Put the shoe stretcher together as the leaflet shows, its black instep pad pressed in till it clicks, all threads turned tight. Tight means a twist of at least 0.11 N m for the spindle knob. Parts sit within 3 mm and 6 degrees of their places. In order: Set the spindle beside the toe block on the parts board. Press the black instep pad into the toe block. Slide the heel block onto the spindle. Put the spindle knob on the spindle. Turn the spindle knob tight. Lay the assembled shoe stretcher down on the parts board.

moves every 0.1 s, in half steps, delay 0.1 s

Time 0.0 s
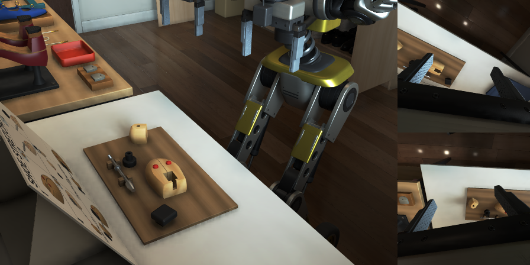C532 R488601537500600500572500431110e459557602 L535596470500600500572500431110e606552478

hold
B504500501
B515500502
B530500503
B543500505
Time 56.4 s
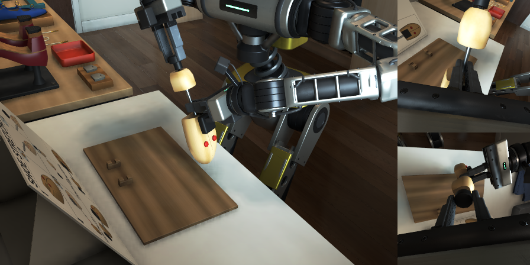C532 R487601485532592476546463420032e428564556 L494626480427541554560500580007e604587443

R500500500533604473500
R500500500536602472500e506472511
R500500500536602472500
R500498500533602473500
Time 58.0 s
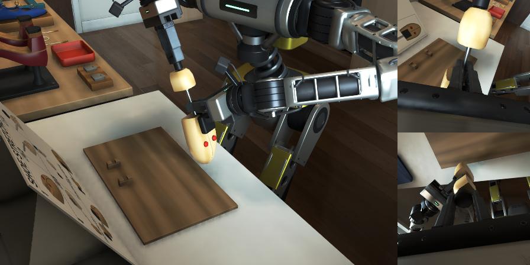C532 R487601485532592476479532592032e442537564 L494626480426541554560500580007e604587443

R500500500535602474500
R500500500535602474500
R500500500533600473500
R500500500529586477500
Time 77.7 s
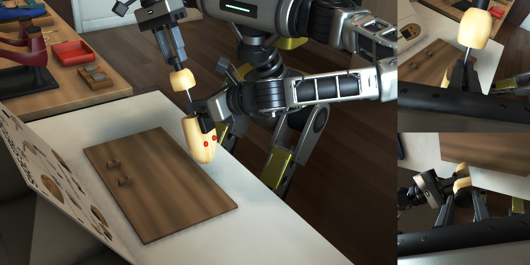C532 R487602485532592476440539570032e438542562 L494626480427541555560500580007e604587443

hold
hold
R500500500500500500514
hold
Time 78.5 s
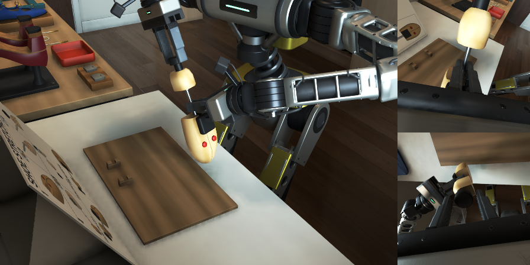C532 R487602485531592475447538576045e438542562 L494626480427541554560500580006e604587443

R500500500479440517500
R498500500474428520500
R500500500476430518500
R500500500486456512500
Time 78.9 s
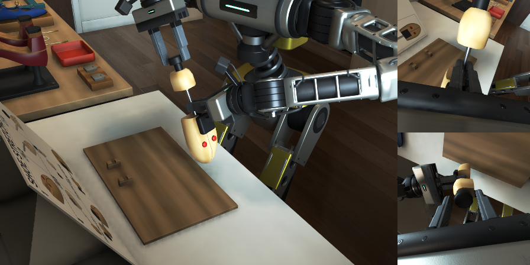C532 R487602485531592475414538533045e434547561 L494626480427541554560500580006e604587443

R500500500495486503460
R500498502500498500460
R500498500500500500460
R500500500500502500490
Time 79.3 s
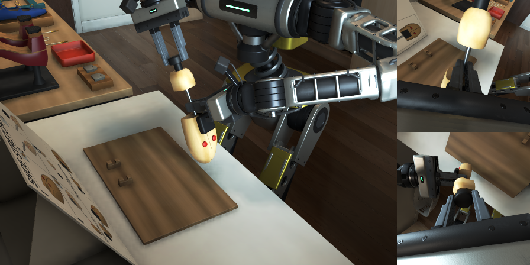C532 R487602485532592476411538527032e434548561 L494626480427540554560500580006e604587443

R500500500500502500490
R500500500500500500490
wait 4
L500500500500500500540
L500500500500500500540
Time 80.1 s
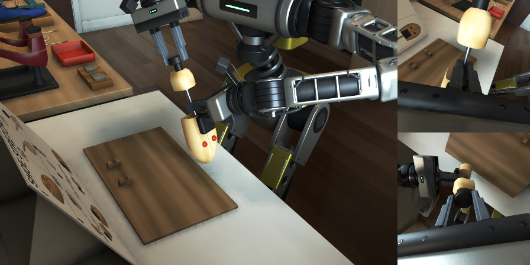C532 R487602485532592475411538527031e434548561 L494626480427541554560500580006e604587443

L500500500500500500540
L502500500500500500521
hold
hold
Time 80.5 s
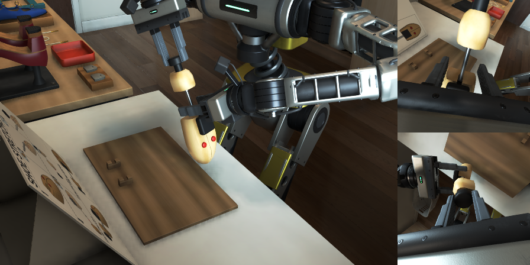C532 R487602485531592476411537527031e434548561 L494626480427540554560500580058e604587443

L498498502
R500496500498498500500 L495492503
R500496500498496500500 L493480505
R500498500496492501500 L488466510
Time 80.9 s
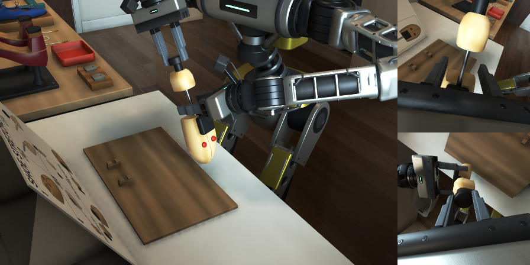C532 R487602485531592476411537526031e434548561 L493625480427540555560500580058e604587442

R500498500496488501500 L485456514
R500498502496488501500 L483452513
R500498500496492501500e499496504 L486460510
R502498500496494501500 L491476506
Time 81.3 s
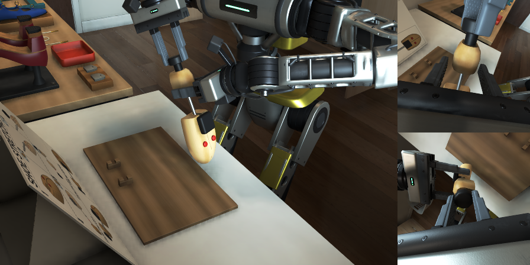C532 R487602485531592476408536517031e434548561 L490614483427541554560500580058e600581441

L497488504
R500498500 L500496502
L500498500500500502460
L500500500500500500460
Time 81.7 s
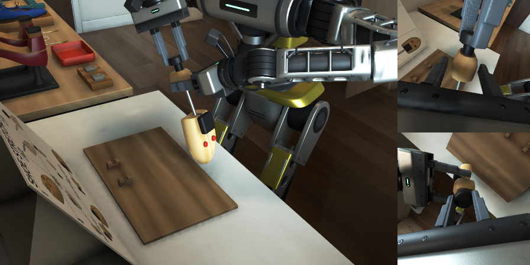C532 R487602485531592476408535516031e434548561 L489613484427540555560500580058e600581441

L500500500500500500460
L500500500500500500490
R500498500500502498500 L500500500500500500490
R500498500503506496500 L500500500500500500490
R500498500505518495500
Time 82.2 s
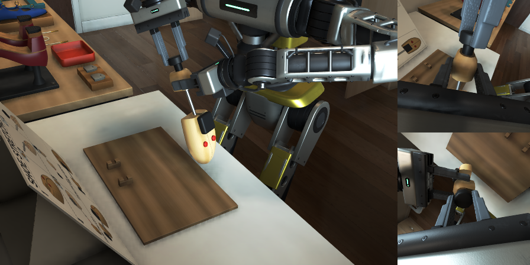C532 R487602485531592476408536517031e434548561 L489613484427540555560500580040e600581441

R500498500510532492500
R500498500512540488500
R500498500515542486500
R500498500512536490500
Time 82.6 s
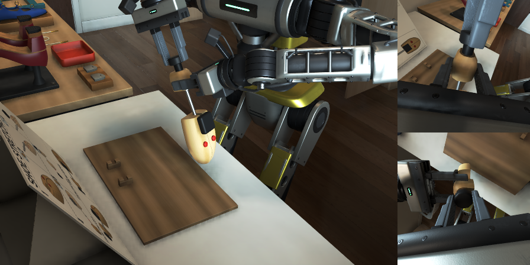C532 R487602485531592476417539541031e435546561 L489613484427540555560500580040e600581441

R500498500507524493500
R500498500503512494500
R500498500501506496500
hold
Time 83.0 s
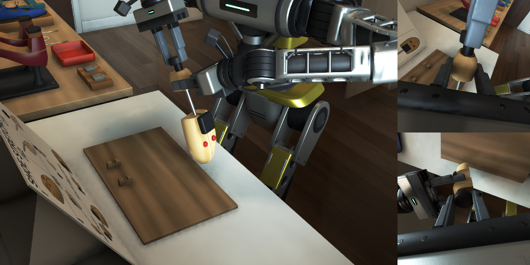C532 R487602485531592476425539553031e436545561 L489613484427540556561499579040e600581441

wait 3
R500496500
hold
hold
L500500500498498502514
hold
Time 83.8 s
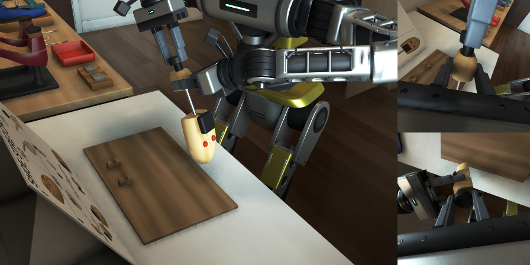C532 R487602485531592476425539554031e436545562 L489613484427540555561500580043e600581441

hold
hold
L500504498
L503508496
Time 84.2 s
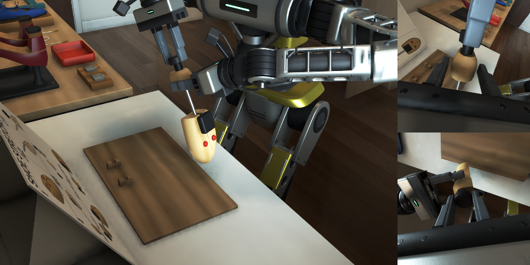C532 R487602485531592476426540555031e436545562 L489613484427540555560501580054e600581441

L505520495
L509536494
L514546492500498500500
L514548490
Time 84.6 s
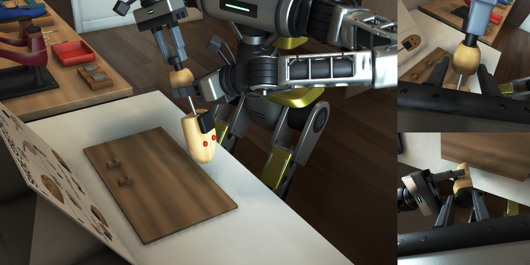C532 R487602485531592476426540555031e436545562 L491619482426540554560501580054e602585442

L512540492
L507526495
L504514499
hold
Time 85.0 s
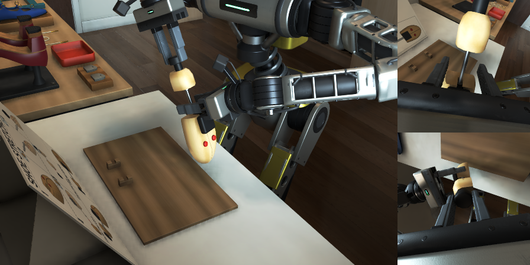C532 R487602485531592476426539555031e436545562 L493626481426540554559501581054e603588442

hold
L500500500500500500460
L500500500500500500460
L500500500500500500460
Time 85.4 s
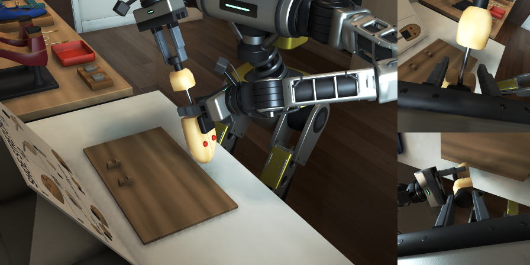C532 R487602485531592476426539555031e436545562 L493627481426540554559501581039e603588442

L500500500500500500476
hold
hold
hold
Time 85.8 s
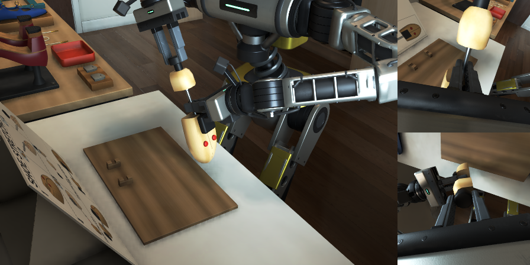C532 R487602485531592476426539555031e436545562 L493627481426540554559501581007e603588442

hold
R500498500500500500518
hold
R500498500
hold
R498496502
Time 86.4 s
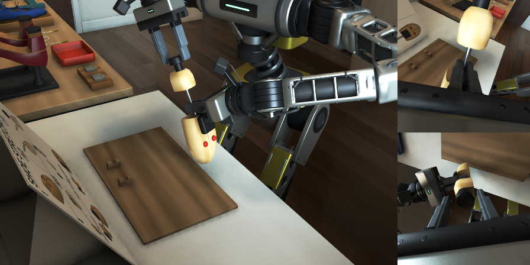C532 R487601485531592476426539555049e436545562 L493627481426540554559501581007e603588442

R495486505
R489470506
R479458506
R463468489500498500500 L500500500498500500500
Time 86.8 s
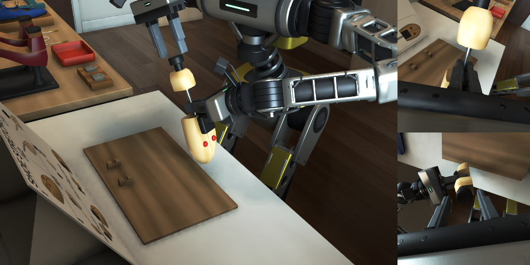C532 R484595486531592476426539555049e435544564 L493627481426540554559501581007e603588442

R442496459502494500500 L500504502497502495500
R428518436506492503500e498518475 L495512505490508488500e473472491
R420526425505492505500e511530437 L491522506483512479500
R424526427505492505500e512540431 L490530510477516471500
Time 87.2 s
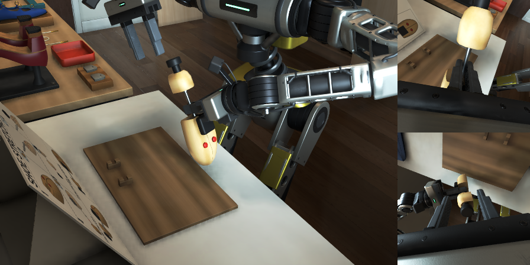C532 R469597474531593479423537552049e436549555 L492630482433551554564501577007e597583440

R434526437504492503500e515536440 L488536510469520466500
R455516457502494502500 L486536508466520465500
R479508482 L486534508463520467500
R495500495 L486532508463522469500
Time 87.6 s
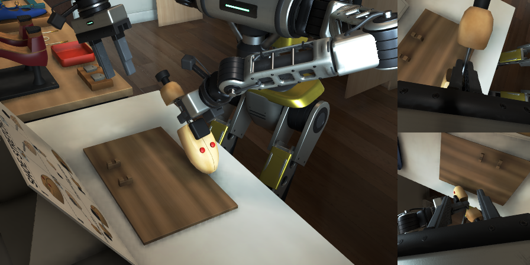C532 R459600464531594483420535549049e439555545 L489638484458578546575501566007e576569439

L484532507463522471500e389438529
L483530505460520473500e391442540
R500500500 L481528503458520474500e394454548
L481526503460520475500e397466555
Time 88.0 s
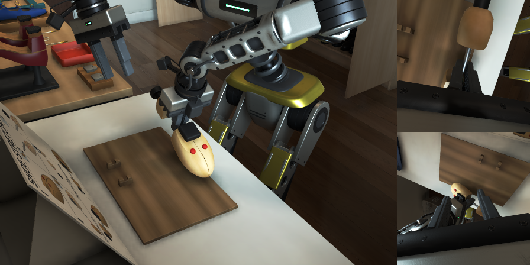C532 R459600464530594483420535549049e439554545 L486645485480594527584502554007e558559444

L481522503463520479500e408474559
L483520503470516485500
L489520502479510490500
L496522501489506496500
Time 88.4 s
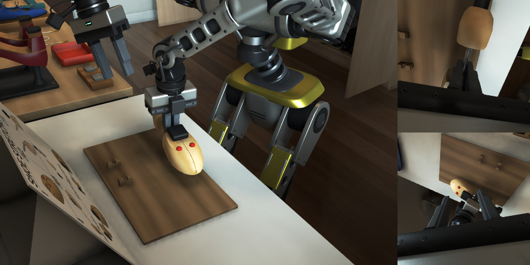C532 R459600464530594483420535549049e439555545 L482651486498600502591501542007e536554458

L498526500
L500528500498500500500
L500528500
L500528500
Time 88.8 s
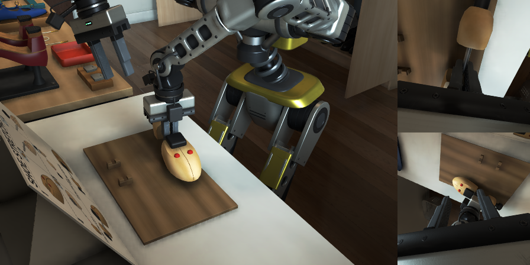C532 R459600464530594483420535549049e439555545 L482657486498600500591501541007e532557459

L500526500
L500522500
L500512500
hold
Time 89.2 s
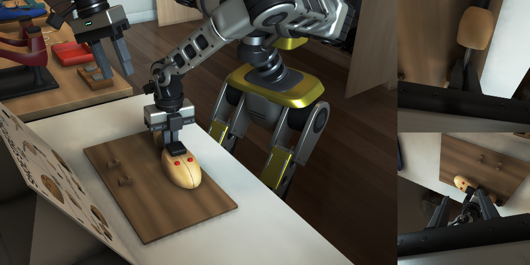C532 R459600464530594483420535549049e439555545 L481662485498600500591501541007e530560459

L502502500
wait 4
R500502500
hold
hold
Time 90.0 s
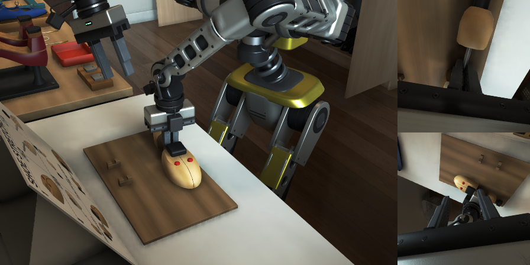C532 R459600464530594483420535549049e439555545 L481662485498600500591502541007e530560459

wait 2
L500502500500498500500
L500502500500498502500
L500502500500498502500
L500502500500498502500
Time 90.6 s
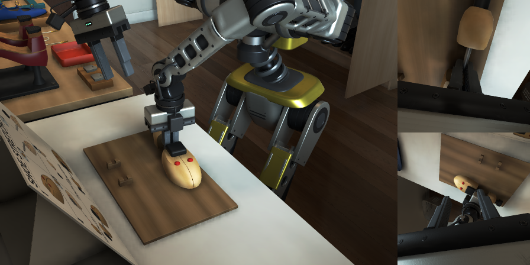C532 R459601464530594483420535549049e439555545 L481662485497600499591503542007e530560459

hold
hold
L500502500502500500523
hold
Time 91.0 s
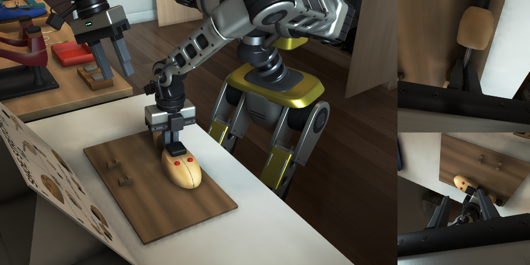C532 R459601464530594483420535549049e439555546 L481662485497600499591503542015e530559459

hold
hold
L498498500
L500486502
L500468500
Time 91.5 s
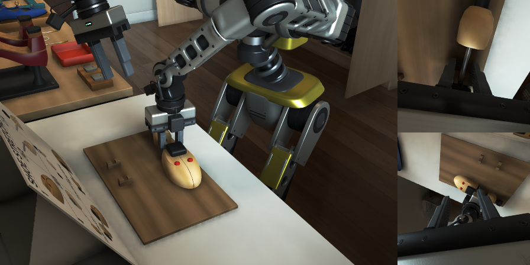C532 R459601464530594483420535549049e439555545 L481662485497600500591503542030e531559459

L500438500e522460504
L500410500500500500540
L500398500
L500402500
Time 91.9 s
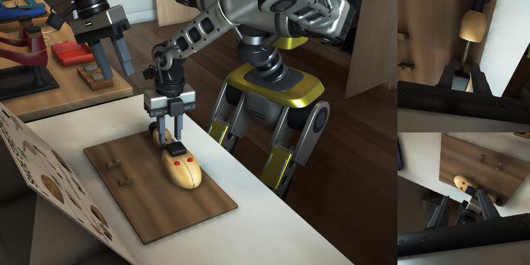C532 R459601464530594483420535549049e439554545 L481646486496600500591504542030e538549459

L500428500
L500458500
L500482500
hold
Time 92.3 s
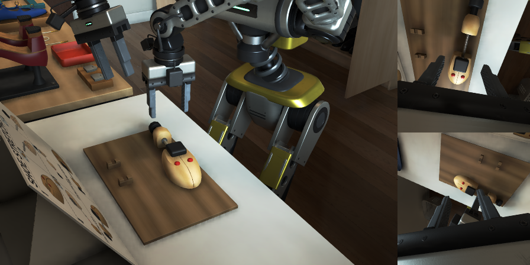C532 R459601464530594483420535549049e439554545 L481633486496600500591503542070e542546459

hold
hold
hold
hold
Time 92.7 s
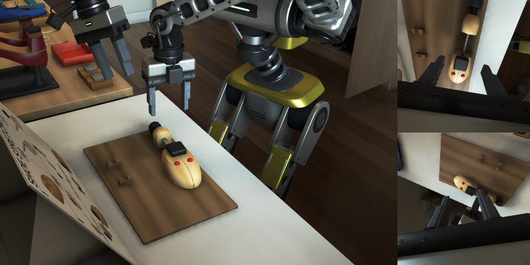C532 R459601464530594483420535549049e439554545 L481632486496600500591503542070e542545459

hold
hold
hold
hold
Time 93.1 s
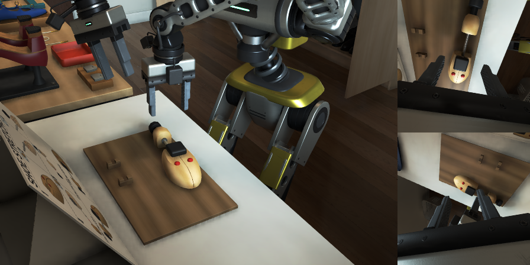C532 R459601464530594483420535549049e439554545 L481633486496600500591503542070e542545459

done
